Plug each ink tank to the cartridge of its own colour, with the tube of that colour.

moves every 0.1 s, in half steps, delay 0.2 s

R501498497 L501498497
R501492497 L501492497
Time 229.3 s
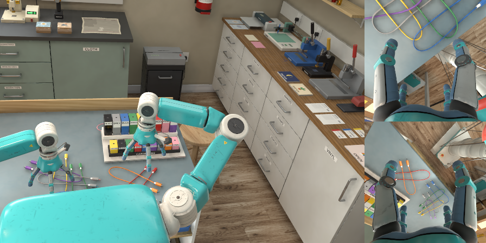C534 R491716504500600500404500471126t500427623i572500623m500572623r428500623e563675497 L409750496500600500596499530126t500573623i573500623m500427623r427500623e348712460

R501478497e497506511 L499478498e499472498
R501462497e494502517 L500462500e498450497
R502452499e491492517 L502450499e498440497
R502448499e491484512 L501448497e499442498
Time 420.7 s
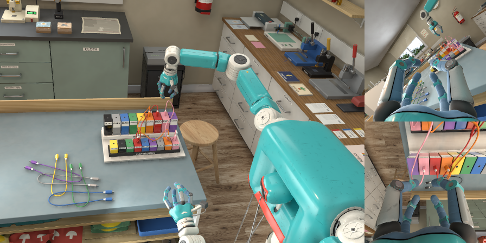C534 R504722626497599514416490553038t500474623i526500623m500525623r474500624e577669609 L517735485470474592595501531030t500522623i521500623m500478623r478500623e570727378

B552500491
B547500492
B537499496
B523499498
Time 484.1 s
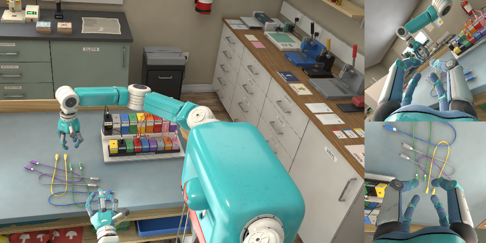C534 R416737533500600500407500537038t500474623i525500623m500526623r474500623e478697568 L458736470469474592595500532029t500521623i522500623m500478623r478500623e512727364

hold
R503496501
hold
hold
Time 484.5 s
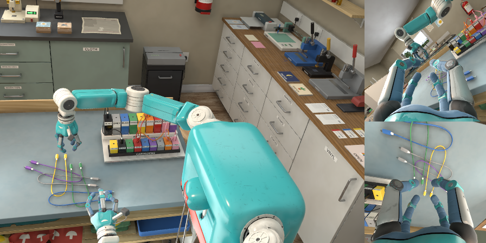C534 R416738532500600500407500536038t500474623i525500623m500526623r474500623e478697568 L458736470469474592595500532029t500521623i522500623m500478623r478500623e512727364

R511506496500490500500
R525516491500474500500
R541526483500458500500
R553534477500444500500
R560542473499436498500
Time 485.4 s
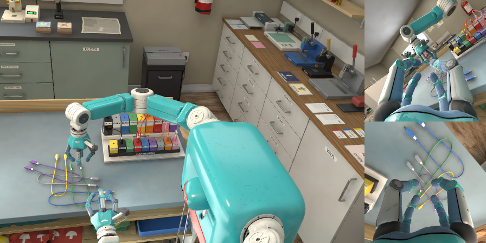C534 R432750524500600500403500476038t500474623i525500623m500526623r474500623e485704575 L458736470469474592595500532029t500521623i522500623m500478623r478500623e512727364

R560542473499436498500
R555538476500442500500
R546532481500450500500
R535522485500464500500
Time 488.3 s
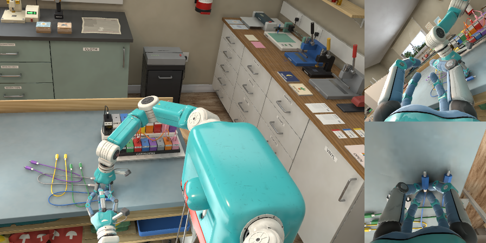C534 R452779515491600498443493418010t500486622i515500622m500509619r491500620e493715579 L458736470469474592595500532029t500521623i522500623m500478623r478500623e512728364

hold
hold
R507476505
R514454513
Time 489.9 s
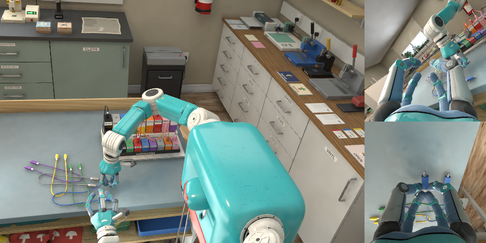C534 R457771520491600498443494418010t500486622i514500622m500509620r492500620e497708585 L458736470469474592595500532029t500521623i522500623m500478623r478500623e514727364

B457500501
L505496502500500500500 B448500501
L503496501 B442500501
B439500501
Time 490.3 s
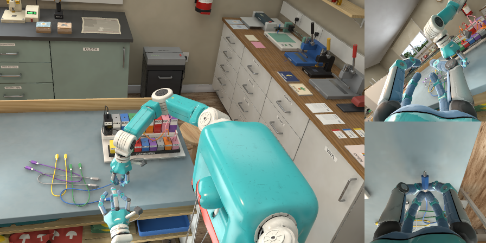C534 R473771524491600498443494418010t500486622i514500622m500509620r492500620e515708589 L474736474469474592595500532029t500521623i522500623m500478623r478500623e531727368

B441500501
B445500501
B452500501
B463499501
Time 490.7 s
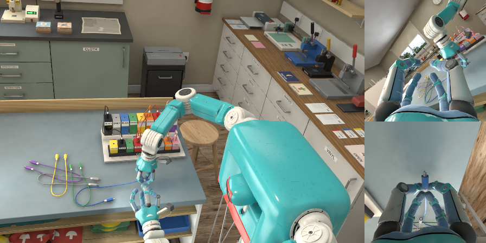C534 R501771531491600498443493418010t500486622i514500622m500509620r492500620e540708595 L502736481469474592595500532029t500521623i522500623m500478623r478500623e556727374

R500498500 B476499501
hold
hold
hold
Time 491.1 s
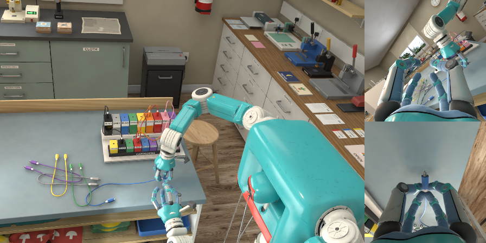C534 R512770533491600498443493418009t500486622i514500622m500509620r492500620e550708597 L513736483469474591595500532029t500521623i522500623m500478623r478500623e567728377

hold
hold
hold
hold
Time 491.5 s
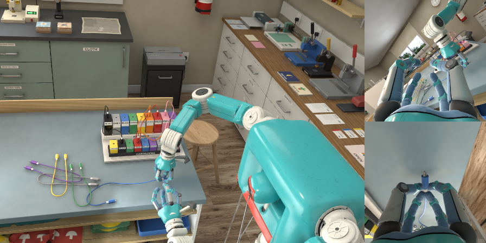C534 R512771533491600498443493418009t500486622i514500622m500509620r492500620e550708597 L513736483469474591595500532029t500521623i522500623m500478623r478500623e567727377

B500500500
hold
R511494515497506495500
R520490535496516489500
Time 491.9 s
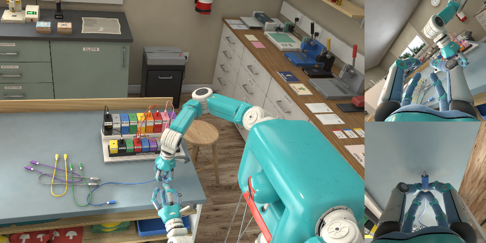C534 R511771533491600498443493418009t500486622i514500622m500509620r492500620e550708597 L512736483469474591595500532029t500521623i522500623m500478623r478500623e567727377

R534484564494528478500
R547478586493540467500
R554472598497548463500
R551464598499552462500
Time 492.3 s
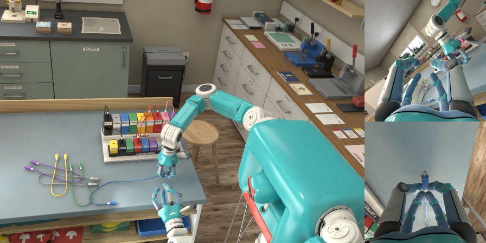C534 R518768546506600494427501431009t500486622i514500622m500509620r492500620e558699605 L512736483469474591595500532029t500521623i522500623m500478623r478500623e567727377

R528440562505556472500
R499412514514558485500
R477398476519554496500 L496494514
R465394455519550505500 L488488535
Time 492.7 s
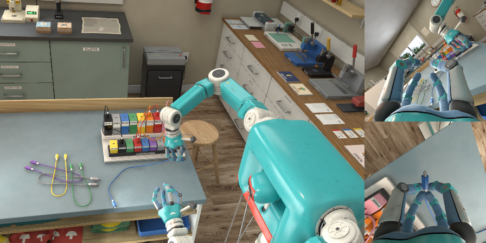C534 R525758559523597491409518462009t500486622i514500622m500508620r492500620e565685609 L512736483469474592595500532029t500521623i522500623m500478623r478500623e567727377

R457400449520548511500 L476478567
R444406447523550517500 L467472592
R430420445529550523500 L467470599
R417434443533548530500e407496426 L468470594
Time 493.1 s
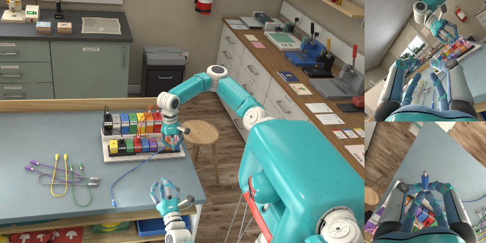C534 R515734548514599499401514506009t500486622i514500622m500508620r492500620e555685604 L507732496469474592595500532029t500521623i522500623m500478623r478500623e562726389

R419448442532544532500 L474476572
R431458443528538533500e431456424 L484482548
R459476448518526524500e454450443 L492490527e498494533
R491492459e476470465
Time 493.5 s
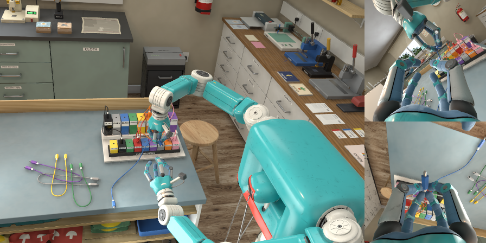C534 R499724538498598518407491535009t500486622i514500622m500508620r492500620e536682587 L502728512469474592595500532029t500521623i522500623m500478623r478500623e559722407

R506502474e489488485
Re497496495 L503502501500500500500
hold
hold
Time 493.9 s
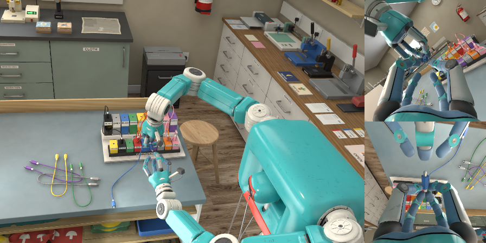C534 R496722531492597525411482542009t500486622i514500622m500508620r492500620e532677582 L501727514469474591595500532029t500521623i522500623m500478623r478500623e559721409

hold
R503496501 L503496501
hold
R503496501
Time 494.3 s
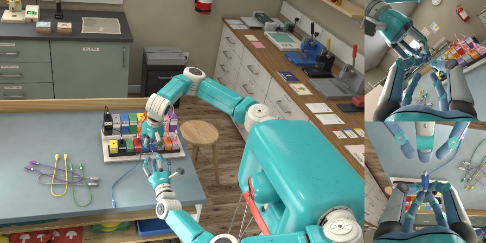C534 R496722531492597524411482542009t500486622i514500622m500508620r492500620e533677582 L501727514469474591595500532029t500521623i522500623m500478623r478500623e559721409

hold
hold
R510500481501504502500e492490486
R518502462502506503500e485482474 L504498500
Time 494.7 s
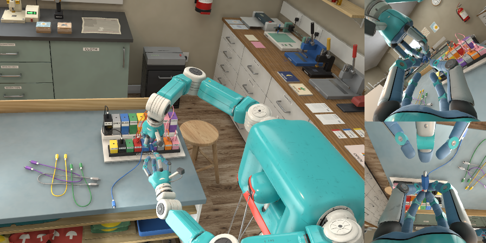C534 R496722531492597524411482542009t500486622i514500622m500508620r492500620e533677582 L501727514469474591595500532029t500521623i522500623m500478623r478500623e559721409

R519504457e485482474
R516506463e487486477
R512504477e492492486
R508502486 Lt500497501i495500500m500504500r505500500
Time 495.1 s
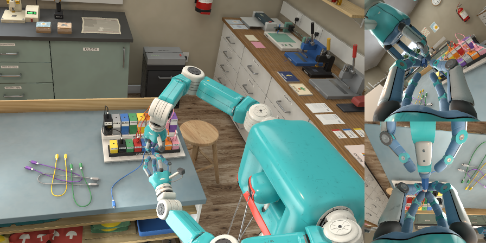C534 R499723523491596526412480544009t500486622i514500622m500508620r492500620e530674577 L501727514469474591595500532029t500521623i522500623m500478623r478500623e559721409

Lt500496501m500505500
Lt500495500i494500500m500505500r506500500
Lt500494500i494500500m500505500r506500500
Lt500494500i494500500m500506500r506500500
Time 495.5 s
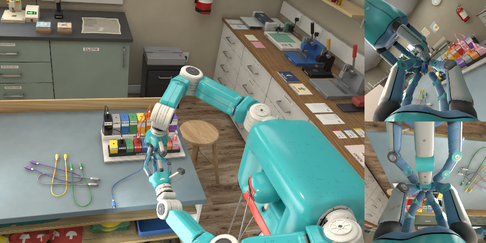C534 R500724521491596525412480544009t500486622i514500622m500508620r492500620e529673576 L501727514469474591595500532022t500518623i517500624m500482623r483500623e559721409

Lt500495500i494500500m500506500r506500500
Lt500494499i499500499m500506499r506500499
Rt500507497i490500495m500496498r505500498 Lt500499499m500507499r506500499
Rt500504498i493500497m500500501r501500500 Lm500506500r501500500
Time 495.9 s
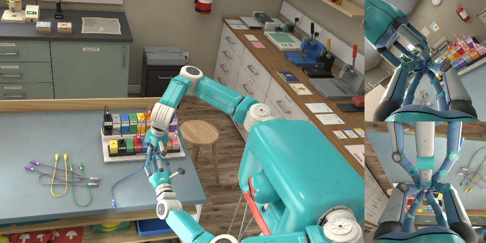C534 R500724521491596525412480544010t500485622i514500622m500508620r492500620e529673576 L501727514469474591595500532012t500512624i514500625m500487624r488500624e559721408

Lt500497498i494500497m500503498r504500498
Rm500499500 Lt500491496i488500495m500507495r509500495
Rr502500499 Lt500489495i485500493m500510493r512500493
Rt500505498 Lr512500493
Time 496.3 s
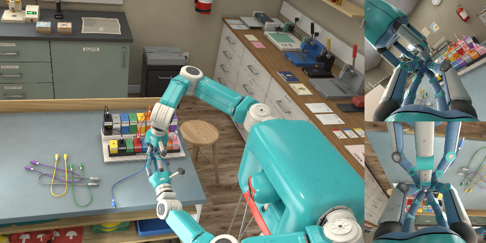C534 R500724521491596525412481544011t500485623i515500623m500509621r491500621e529674576 L501727514469474591595500532008t500512623i514500623m500490623r490500623e559721409

Rt500503499i496500498m500502500r499500500 Lm500511494r512500493
Rt500498500i501500500m500507502r493500502 Lr513501493
Rt500495500i505500500m500510502r490500502 Lt500490495i486501493
Rm500509502r490500502 Li486501493
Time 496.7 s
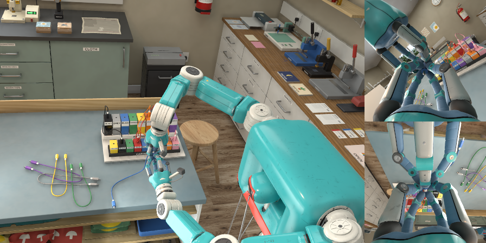C534 R500724521491596525412481544012t500485623i515500623m500510621r490500621e529674576 L501727514469474591595500532007t500511623i513500623m500490622r491500623e559721409

Rt500496500i504500500r494500501 Li485501493m500512493r513501492
R502498499497500499500t500494501i505500501m500505501r494500501 Li485501493r514501492
R500496504485500497500t500493501i504500500m500504500r496500500 Lt500489494i485501492r514501492
R500496509469500490500 Li484501492m500513493r514501492
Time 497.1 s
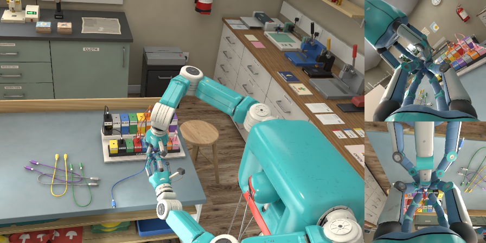C534 R500724521492597525412481544026t500480623i520500623m500520623r480500623e529674576 L501727514469474591595500532007t500511623i513500623m500490622r491500623e559721409

R499498514451498482500m500502500 Li483501491m500513492r515501491
R495498516437498478500t500501500 Lt500488494i483501491m500514492r516501491
R495496519431498479500 Li483501491r516501491
R495496516430498478500 Lt500488493i483501490r516501490
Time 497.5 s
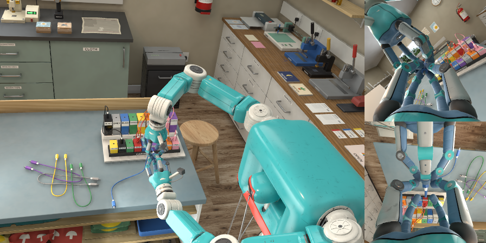C534 R499724522501600497411502545035t500474623i523500623m500523623r477500623e537676588 L502727514469474591595500532007t500511623i513500623m500490622r491500623e559721409

R498500513430498478500t500501500 Li483501490r516501490
R499504507429498476500 Li483501490r516501490
R501506502429500476500 Li483501491r516501490
R501506497430500478500 Li483502491r516502490
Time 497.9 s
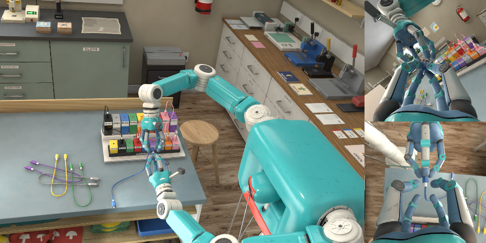C534 R499724524517583447414539533033t500476623i523500623m500523623r477500623e547682598 L501727514469474591595500532007t500511623i513500623m500490622r491500623e559721409

R503506494434498478500 Li483502491r516502490
R504506491440498479500e504582495 Li483502490r516502490
R506506487457500485500e502576492 Li483502490r516502490
R509506483474500491500t500505500i497500500m500496500r504500500e506552494 Li483502490r516502490
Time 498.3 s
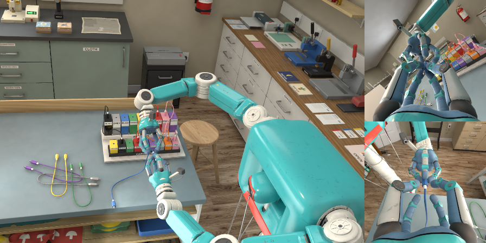C534 R499725522529543414423564506033t500477623i523500623m500523623r477500623e549697599 L501727514469474591595500532007t500511623i513500623m500490622r491500623e559721409

R508500486489500497500i496500500e502524496 Li483502491r516502490
Rt500506500i496500500m500495500r505500500 Li483502491r516502490
R502498499t500505500i496500500m500495500r505500500 Li483502491r516502490
Rt500505500i496500500m500495500r505500500 Li483502490r516502490
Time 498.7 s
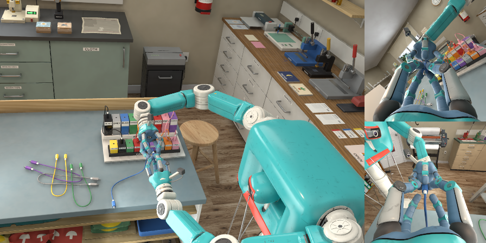C534 R500726520530526408427568495026t500481623i521500623m500520623r480500623e550704598 L501727514469474591595500532007t500511623i513500623m500490622r491500623e559721409

Rt500505500i496500500m500495500r505500500 Li483502490r516502490
Rt500505500i495500500m500495500r505500500 Li483502490r516502490
Rt500505500i495500500m500495500r505500500 Li483502491r516502490
Rt500501500i495500500m500495500r505500500 Li483502491r516502490
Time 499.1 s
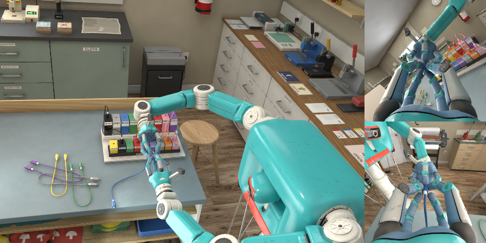C534 R500726520530526408427568495013t500487624i516500623m500514623r486500623e550704598 L501727514469474591595500532007t500511623i513500623m500490622r491500623e559721409

Ri495500500m500499500 Li483503491r516502490
Ri495500500r500500499 Li483503490r516503490
Rt500504498i497500499m500495498r504500498 Li483503490r516503490
Rt500509496i492500495m500489494r511500494 Li483503490r516503490
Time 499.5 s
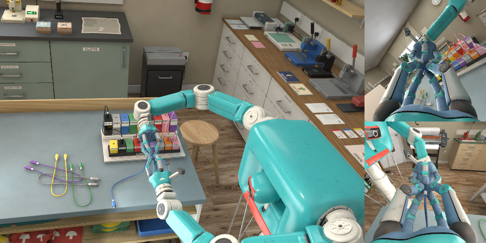C534 R500726520530526409427568495011t500487624i512500624m500512624r488500624e550704598 L501727514469474591595500532007t500511623i513500623m500490622r491500623e559721409

Rt500511495i489500493m500485493r515500493 Li483503490r516503490
Rm500487493 Li483503490r516503490
Rt500509495r513500493 Li483503491r516503490
Li483503491r516503490
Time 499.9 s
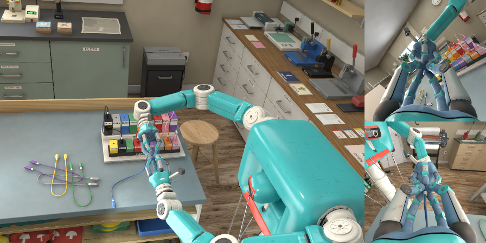C534 R500726520531526409427568495008t500489624i511500623m500511623r489500623e550704598 L501727514469474591595500532007t500511623i513500623m500490622r491500623e559721409

Li483503491r516503490
Li483503490r516503490
Li483503490r516503490
Li483503490r516503490
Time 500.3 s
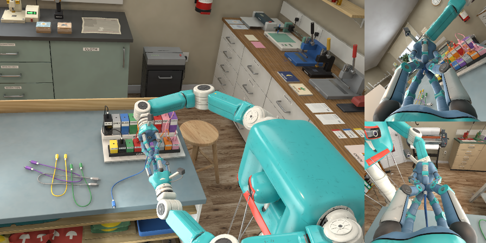C534 R500726520531526409427568495008t500489623i511500623m500511623r489500623e550704598 L501727514469474591595500532007t500511623i513500623m500490622r491500623e559721409

Li483503491m500513493r516503490
R502498499 Li483503491r516503490
Li483503491r516503490
Lt500488493i483503490r516503490
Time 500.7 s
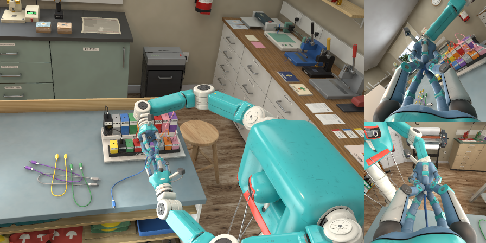C534 R500726520531526409427568495008t500489623i511500623m500511623r489500623e550704598 L501727514469474591595500532007t500511623i513500623m500490622r491500623e559721409

Li483503490r516503490
Li483503490r516503490
Rt500515491i480500487m499478486r522500486 Lt500494497i491502496m500507497r509502496
R503498501499498498500t500524483i470500475m500468474r533500473 L501496502501500502500t500501500i500500501m500501500r501500500
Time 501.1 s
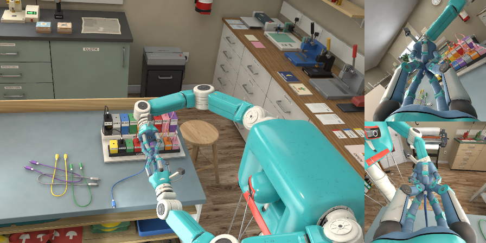C534 R500726520531526409427568495008t500489623i511500623m500511623r489500623e550704598 L501727514469474591595500532007t500511623i513500623m500490622r491500623e559721409

R499494510t500527479i466500469m500464467r536500467e501512497 Lt500502500i501500500m500499500r499500500
R492484527500500500500m500464468r536500467e504516500 Lt500502500i502500500m500497500r497500500
R485478555506502503500t500528478i465500467m500463465r537500464e506508503 Lt500503499i503500499m500496499r497500499
R479476581515500505500t500526480i467500470m500464468r536500467e505496504 Lt500507500i507500499m500492500r491500500
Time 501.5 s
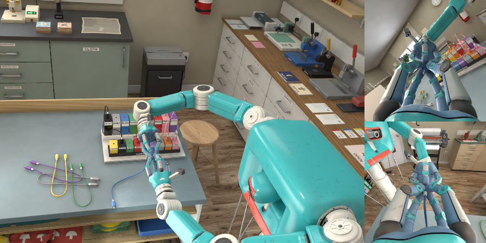C534 R499725522531526409427568495006t500490623i510500622m500510623r490500623e550706598 L501727514469474591595500532011t500513623i515500624m500488623r489500623e559721409

R479488597533500509500i467500471e502474508 L507500489t500508500m500491500r490500500
R483510604552502514500t500527478i465500468m499463465r537500464e507448517 L513506470
R488522604564504519500t500530474i462500462m500460459r540500458 L521514440i502500500
R490528604569504521500t500530475i463500463m500461460r540500459 L530524412
